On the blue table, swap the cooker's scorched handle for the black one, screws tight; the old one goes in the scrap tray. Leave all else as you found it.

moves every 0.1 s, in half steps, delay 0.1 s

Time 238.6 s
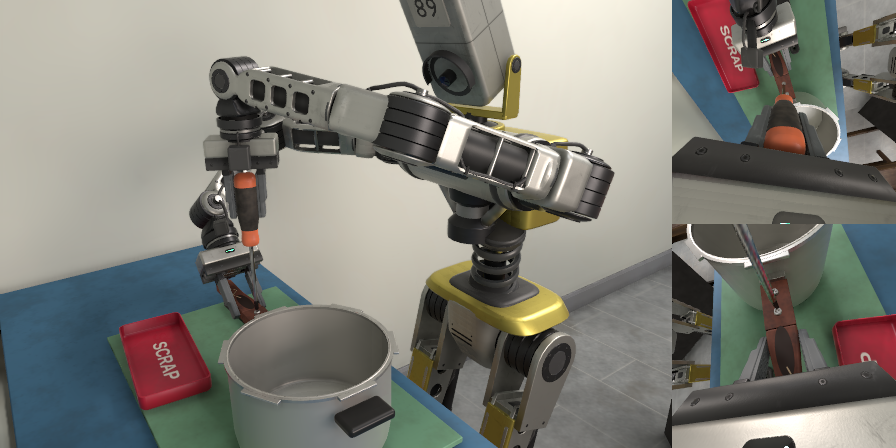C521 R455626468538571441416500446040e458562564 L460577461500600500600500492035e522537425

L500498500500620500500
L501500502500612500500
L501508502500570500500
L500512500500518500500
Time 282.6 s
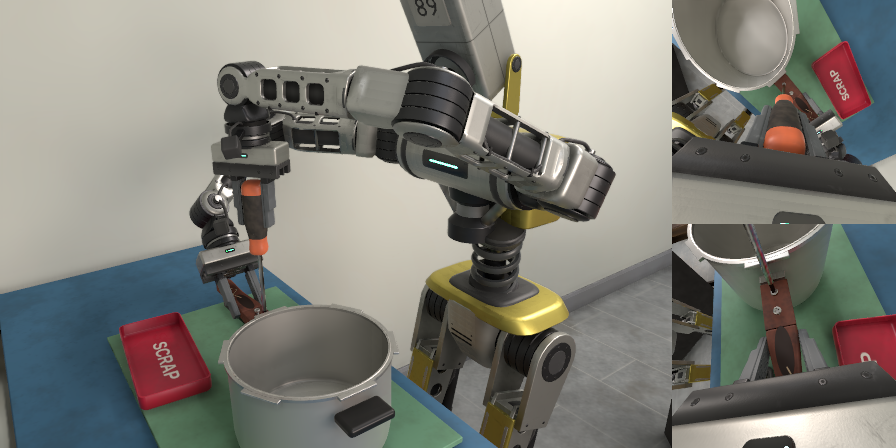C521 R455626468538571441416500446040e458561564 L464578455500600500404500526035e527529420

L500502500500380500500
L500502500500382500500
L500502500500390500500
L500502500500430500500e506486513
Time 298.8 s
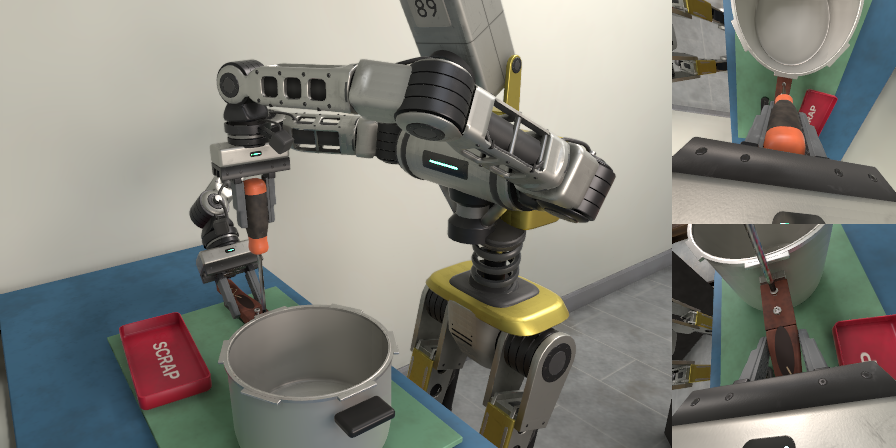C521 R455626468538571441416500446040e458562564 L464578455500600500418500443035e528527421

L500502500500474500500
hold
hold
L500496500
L500490500500508500500
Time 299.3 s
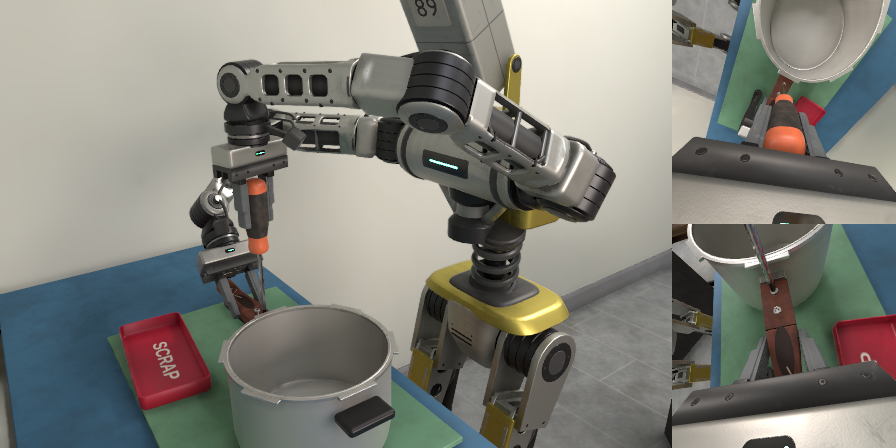C521 R455626468538571441416500446040e458561564 L464578455500600500432500427035e529525423

L500488500500548500500
L501494502500594500500
L500498500500616500500
L500498500500618500500
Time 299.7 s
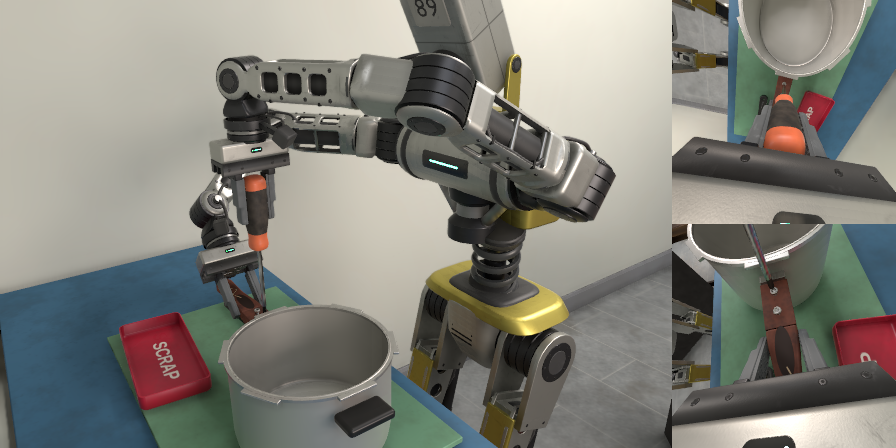C521 R455626468538571441416500446040e458561564 L464577455500600500411500455035e528526422

L501498502500618500500
L501500502500618500500
L500500500500618500500
L502500499500618500500
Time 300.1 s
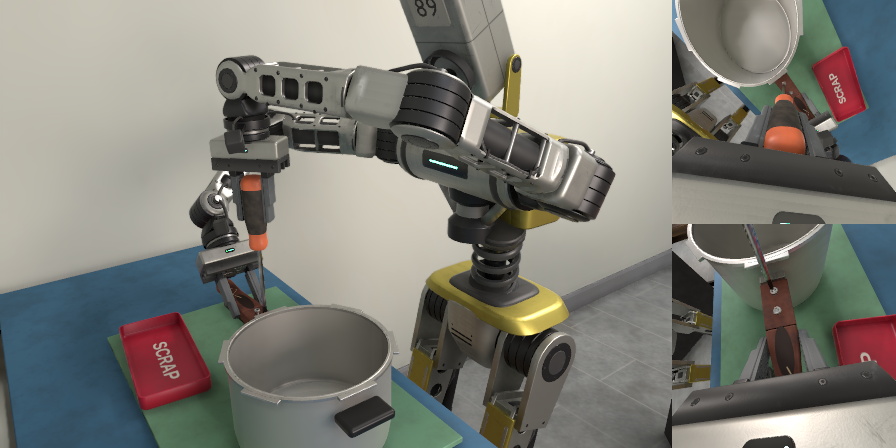C521 R455626468538571441416500446040e458561564 L464576455500600500408500540035e527530420

L502500499500618500500
L500498500500620500500
L501498502500620500500
L501500502500618500500
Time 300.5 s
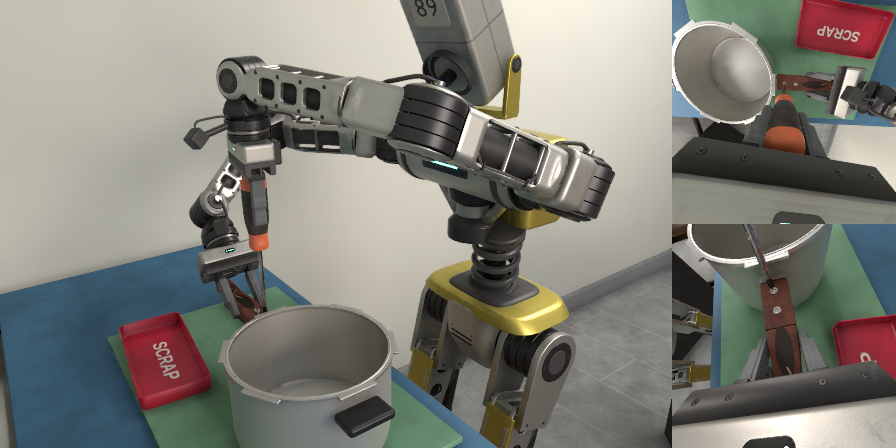C521 R455626468538571441416500446040e458561564 L464576455500600500472501596035e526534419

L502500499500618500500
L502500499500618500500
L502498499500618500500
L500500500500618500500
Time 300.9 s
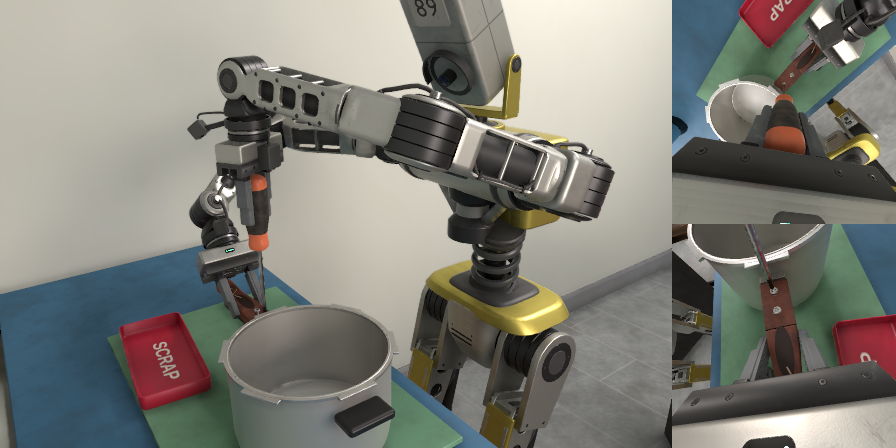C521 R455626468538571441416500446040e458561564 L465576455500600500556501583035e525537418

L500498500502620499500
L500500500500620500500
L500500500500618500500
L500498500500618500500
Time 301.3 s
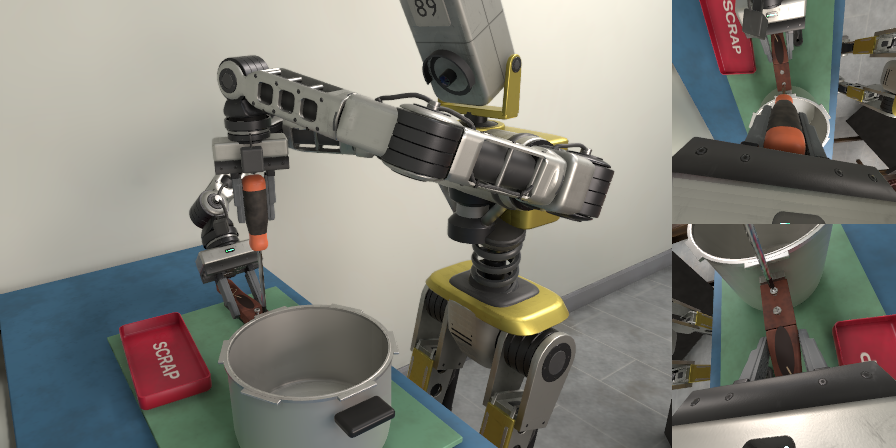C521 R455626468538571441416500446040e458561564 L465577455500600500600500509035e524539417

L500498500500618500500
L500502500500612500500e502496499
L502506499500570500500
L502510499500518500500e504490499
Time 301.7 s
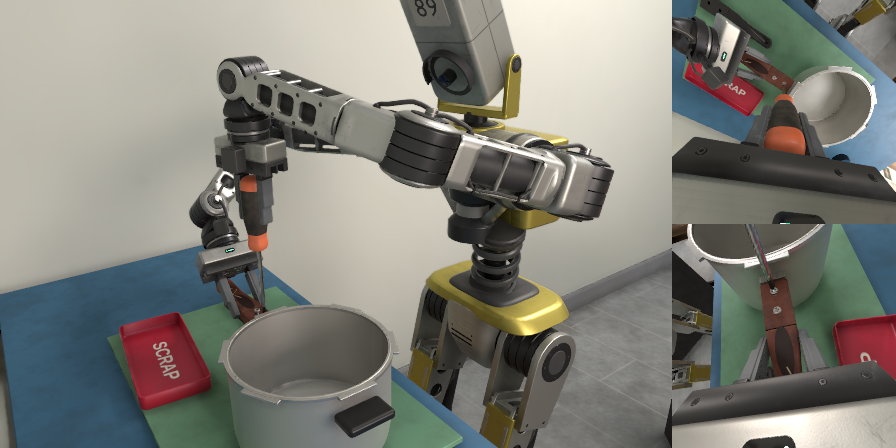C521 R455626468538571441416500446040e458561564 L464577455500600501572500431035e523541417

L500510500500456500500e504490501
L500502500500408500500e504488501
L500502500500384500500
L500502500500380500500
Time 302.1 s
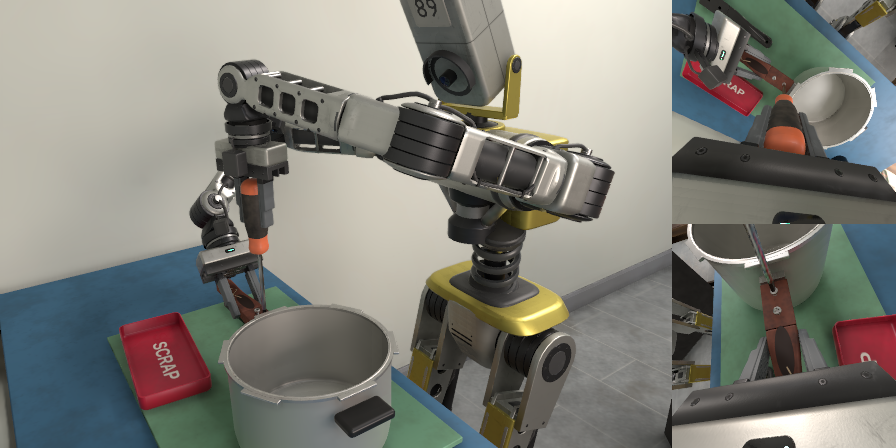C521 R455626468538571441416500446040e458561564 L465578455500600500586500449035e524538417

L500502500500380500500
L500502500500382500500
L500502500500382500500
L501502502500380500500
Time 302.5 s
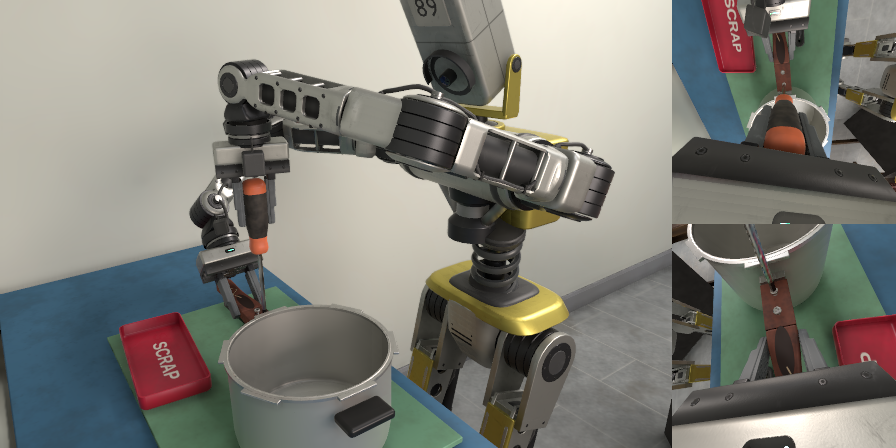C521 R455626468538571441416500446040e458561564 L465578455500600500594500534035e525536417

L501502502499380498500e505482509
L501502502499382498500
L500502500500382500500
L500502500500382500500
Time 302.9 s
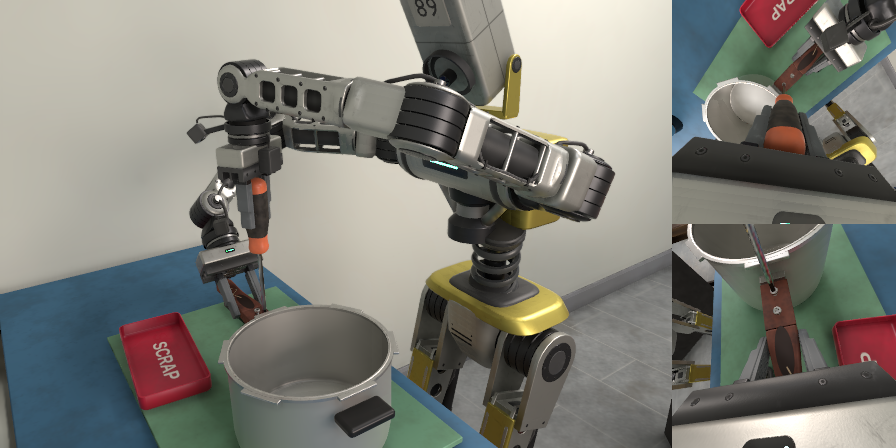C521 R455626468538571441416500446040e458561564 L464578455500600500533500594035e526533419

L500502500500382500500
L500502500499380498500
L500502500499380498500
L501502502500382500500e508480512
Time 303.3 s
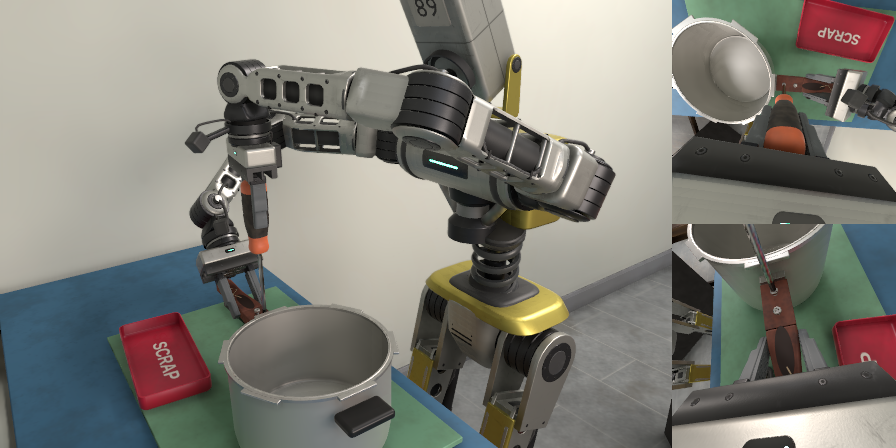C521 R455626468538571441416500446040e458561564 L464578455500600500449500586035e527530420

L501502502500382500500
L501502502500382500500
L500502500500382500500
L500502500500382500500
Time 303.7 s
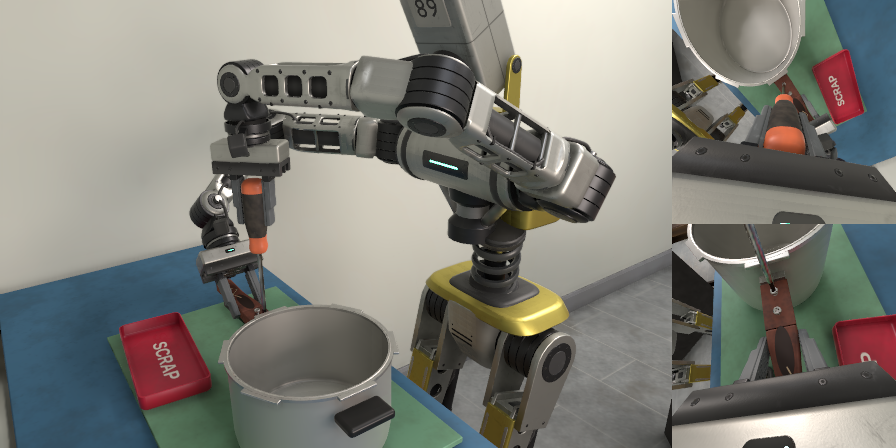C521 R456626468538571441416500446040e458562564 L464578455500600500401500515035e529526423

L500502500500380500500
L500502500500388500500
L500502500500430500500
hold
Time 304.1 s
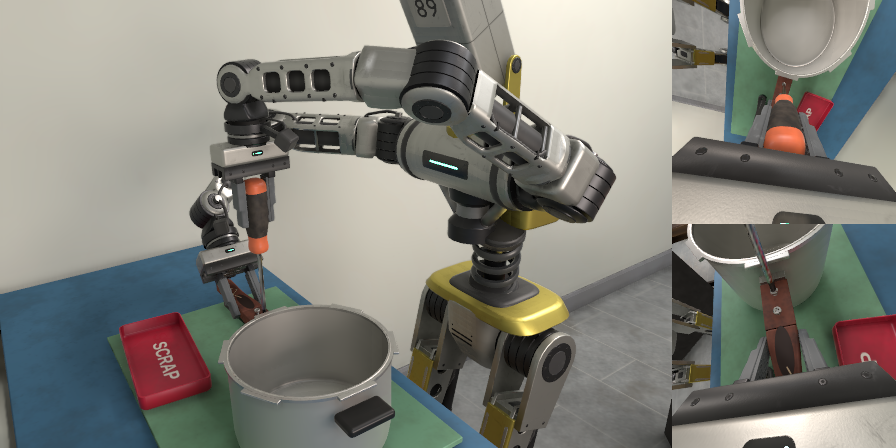C521 R456626468538571441416500446040e458562564 L464578455500600500424500435035e530522425

hold
L500502500500500500500
hold
hold
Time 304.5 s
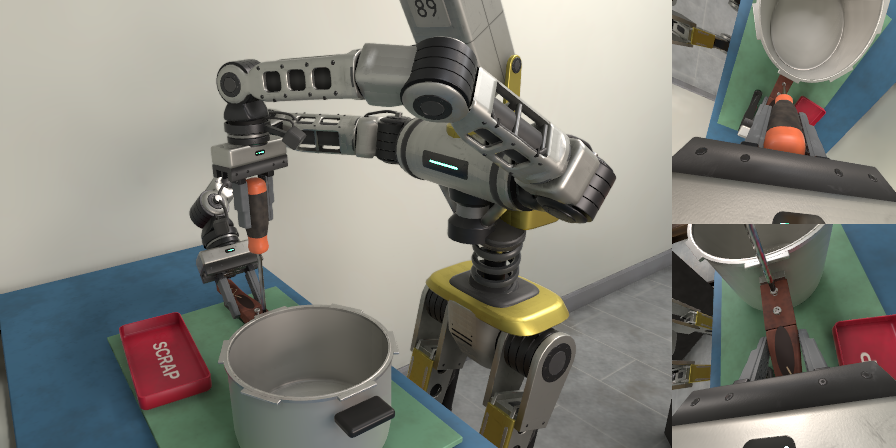C521 R456626468538571441416500446040e458562564 L464578455500600500432500427035e530521426

L500496500
L500490500500510500500
L500488500500550500500
L500494500500594500500e495508491
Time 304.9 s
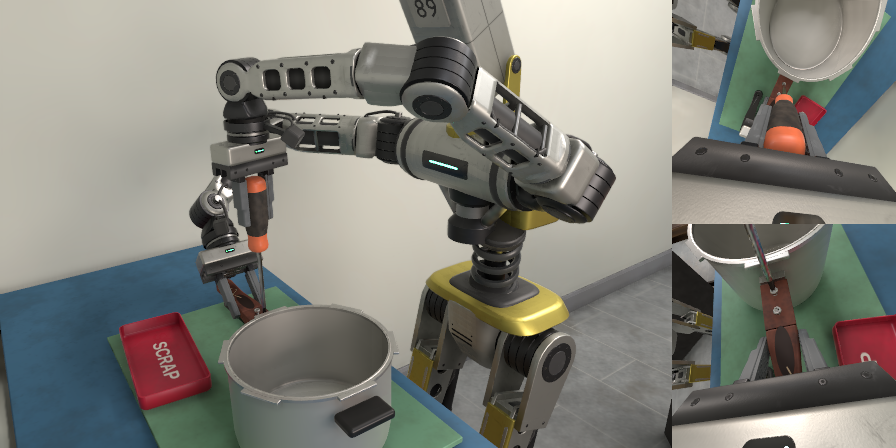C521 R455626468538571441416500446040e458562564 L464577455500600500427500431035e530521426

L500498500500614500500
L501498502500618500500
L501498502500618500500
L500500500500618500500
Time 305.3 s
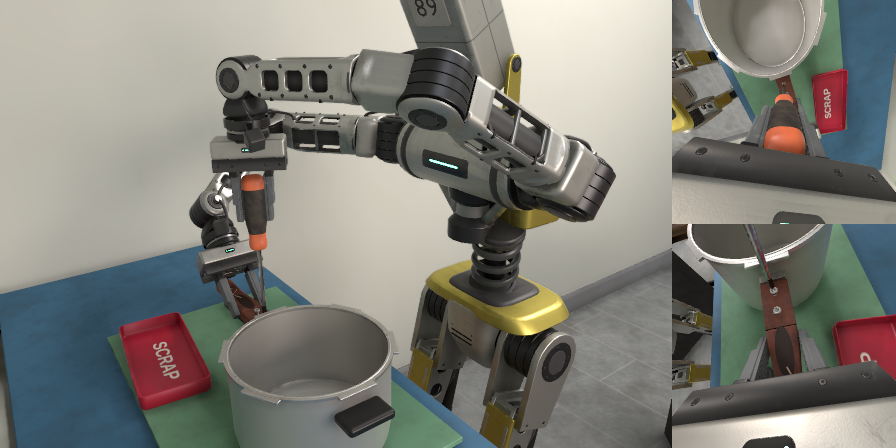C521 R455626468538571441416500446040e458561564 L464576455500600500400500508035e529524424

L500500500500618500500
L502500499500618500500
L502498501500620500500
L502498501500620500500
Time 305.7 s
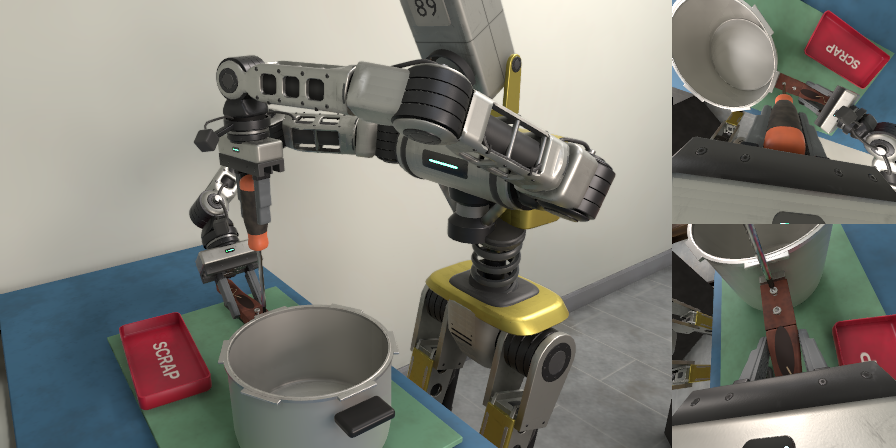C521 R455626468538571441416500446040e458561564 L464576455500600500442500582035e528528421

L501500502500618500500
L500500500500618500500
L502500499500618500500
L502500499500618500500e498510494
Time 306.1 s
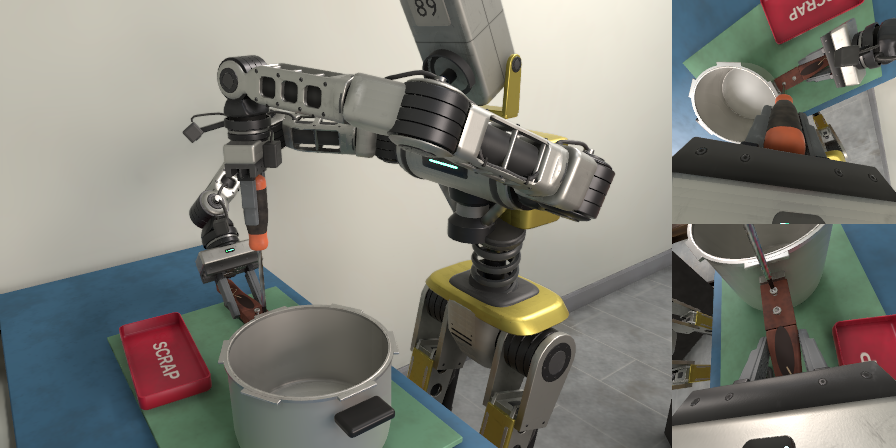C521 R455626468538571441416500446040e458561564 L465576455500600500526501597035e526532419

L500500500500618500500
L500498500500620500500
L500498500500620500500
L502500499500618500500
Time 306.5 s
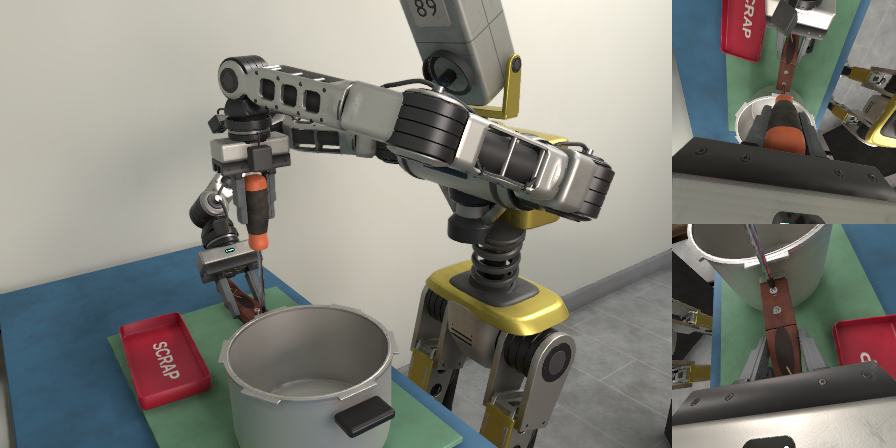C521 R455626468538571441416500446040e458561564 L465576455499600500591501541035e526535418

L499500498500618500500
L499498498499618498500
L500498500499618498500
L501500502500612500500
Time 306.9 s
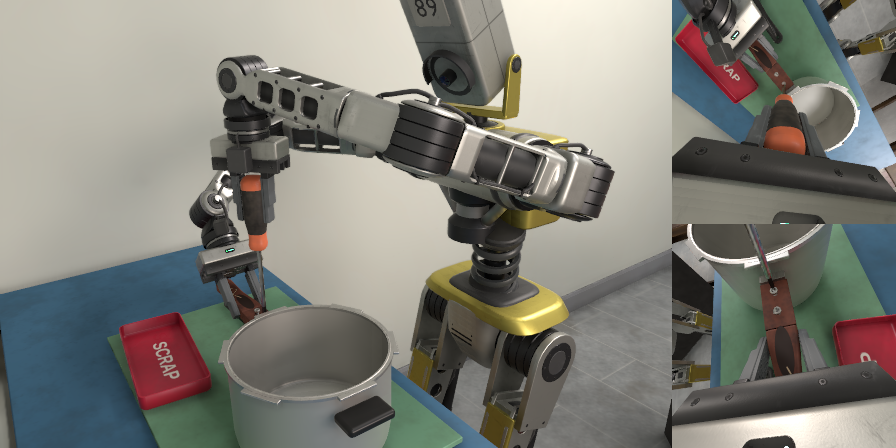C521 R455626468538571441416500446040e458561564 L465576455500600500590500457035e524538417

L501508502500572500500
L500512500500518500500
L500508500500454500500
L502504499500406500500e506486498
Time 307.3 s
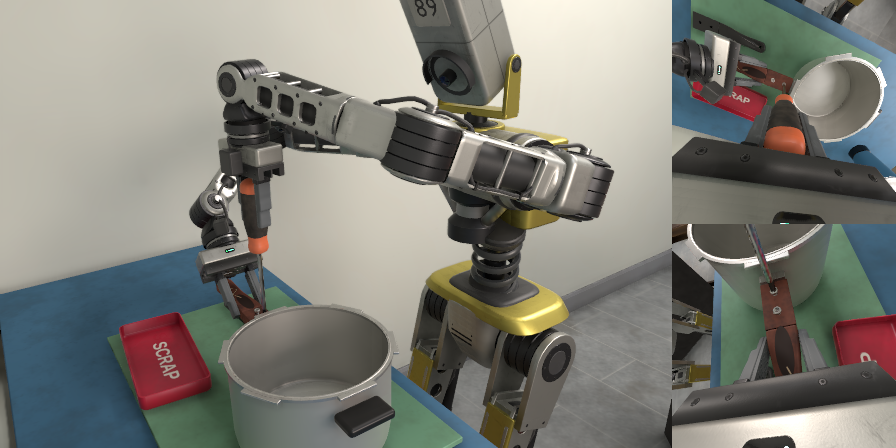C521 R455626468538571441416500446040e458561564 L464578455500600500569500427035e524540417

L502502499500386500500
L502502499500382500500
L500502500500380500500
L500502500500380500500
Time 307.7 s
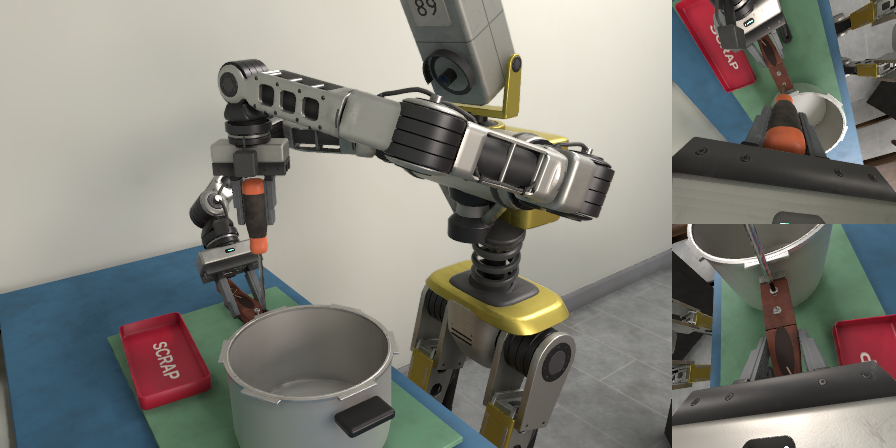C521 R455626468538571441416500446040e458561564 L465578455500600500600500502035e525537417

L501502502499382498500
L501502502499382498500
L501502502500382500500
L500502500500380500500
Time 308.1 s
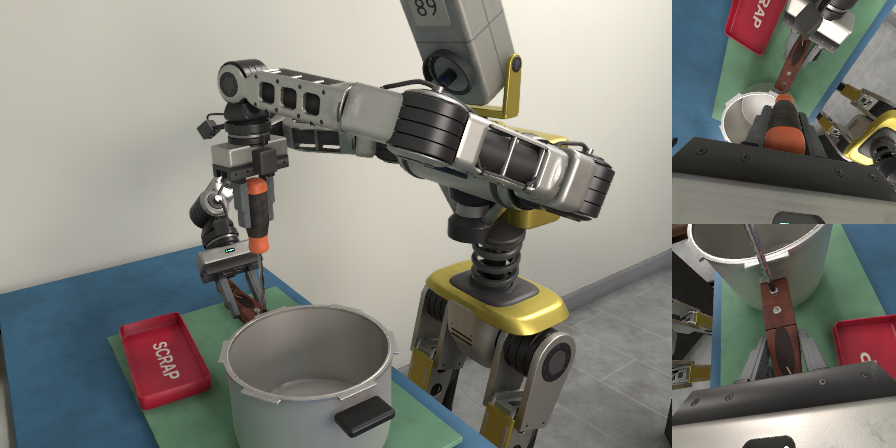C521 R455626468538571441416500446040e458561564 L465578455500600500562500578035e526535418

L500502500500380500500e507482509
L500502500499382498500
L500502500499382498500
L500502500500380500500
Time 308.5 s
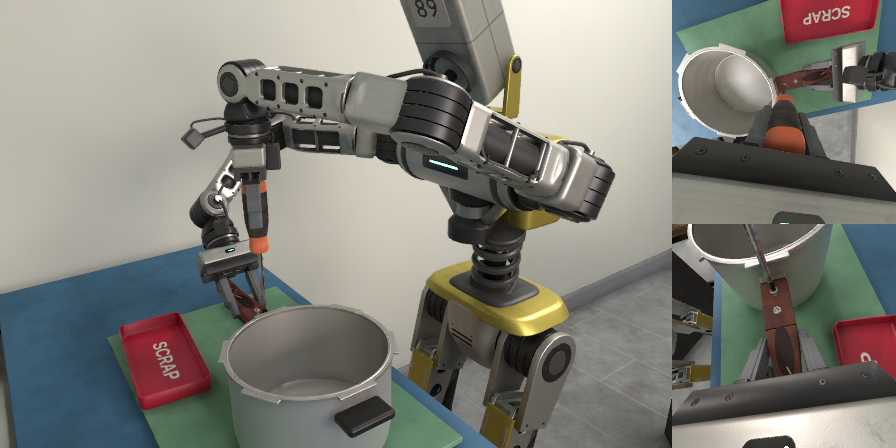C521 R456626468538571441416500446040e458562564 L464578455500600500480500598035e527531419

L501502502500380500500
L500502500500382500500
L500502500500382500500
L500502500500382500500e506478515
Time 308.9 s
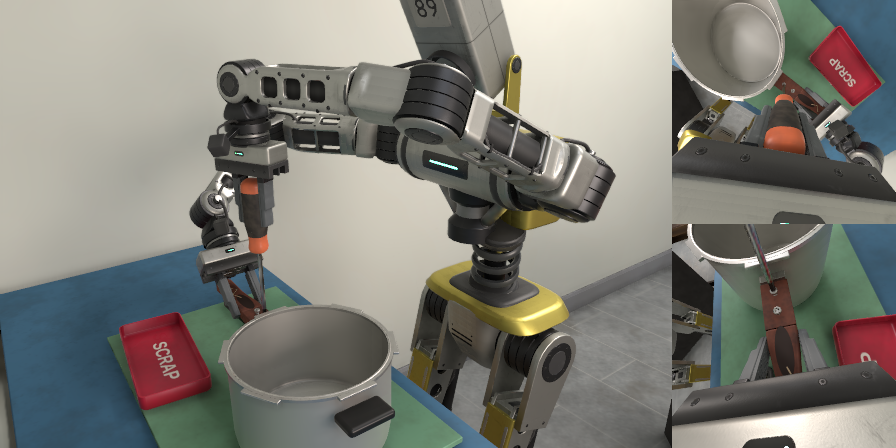C521 R456626468538571441416500446040e458562564 L464578455500600500411500546035e528528421

L500502500499382498500
L500502500500382500500
L500502500500382500500
L500502500500388500500
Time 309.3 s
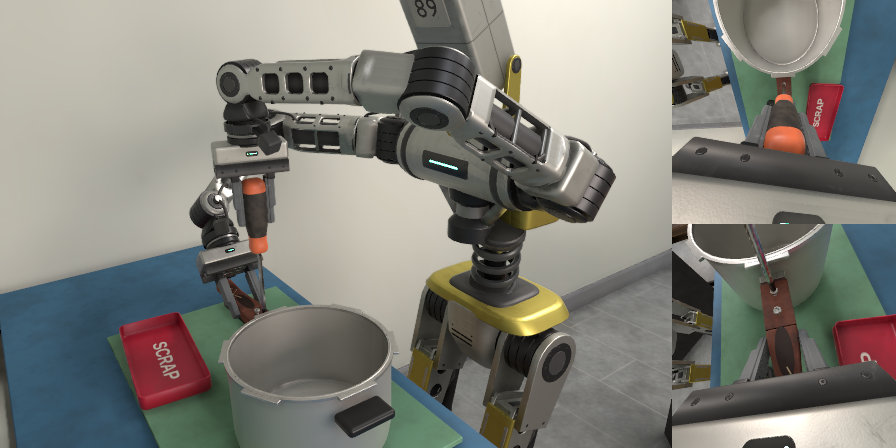C521 R455626468538571441416500446040e458562564 L464578455500600500408500461035e530524424

L500502500500430500500
L500502500500474500500
hold
hold
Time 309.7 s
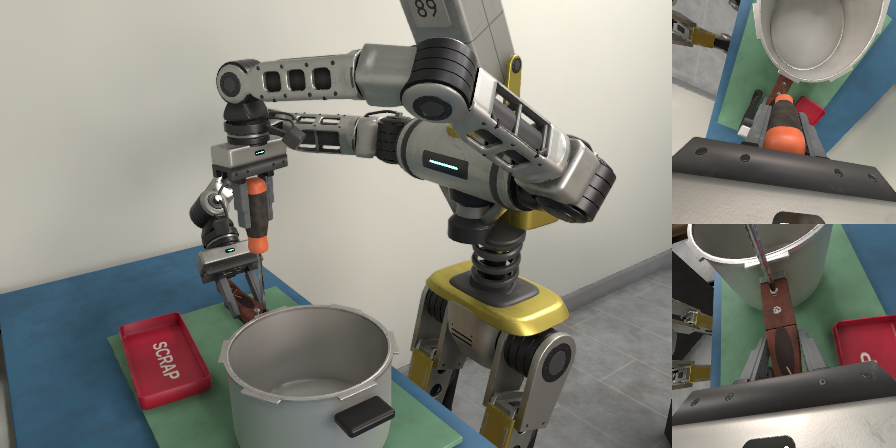C521 R455626468538571441416500446040e458562564 L464578455500600500432500426035e530522426

L500500500
L500494500
L500482500
R500498500500500500520 L502468499500502500500
L504454499501506502500
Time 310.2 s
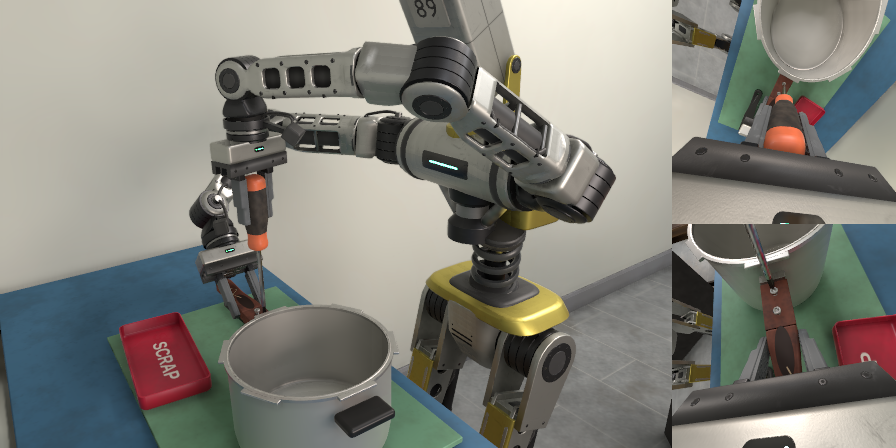C521 R455626468538571441416500446040e458562564 L464575455500600500432500427035e531521426

L507446494501512502500
R501498502 L514448484502526506500
R501496502 L524458475501544510500
R500492500 L539476462500566516500
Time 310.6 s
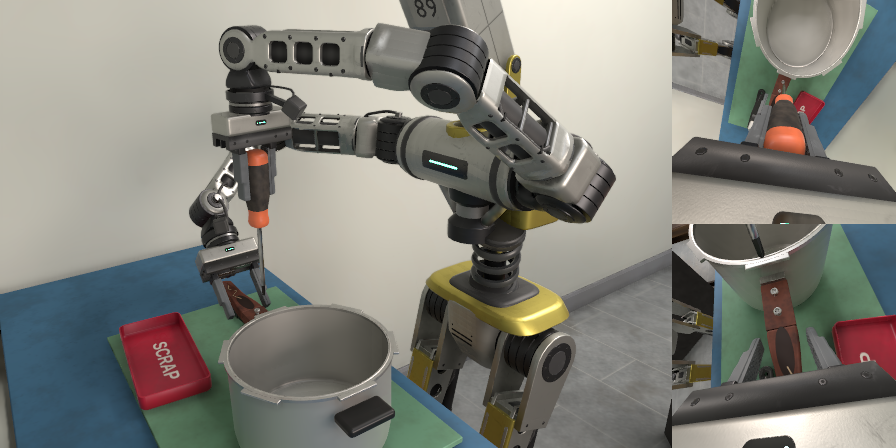C521 R455625468538571441416500446060e458561564 L467565453497600501422498437035e533518425

R498488501 L547490453501582518500
R499482502 L554500447498590521500
R499480502 L556504447494594524500
R501480502 L556504449491594526500e581524413
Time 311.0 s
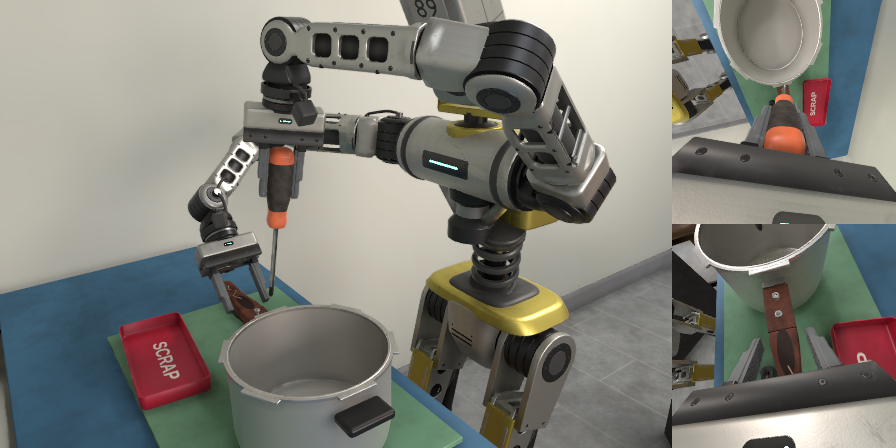C521 R455622469538571441416500446060e458560565 L477563442483598506402484493035e547517407

R501480502 L556504447487594527500
R499480502 L556504447483594528500
R500482500502500501500 L556504447479592529500
R503484495507500504500 L552502450478586531500
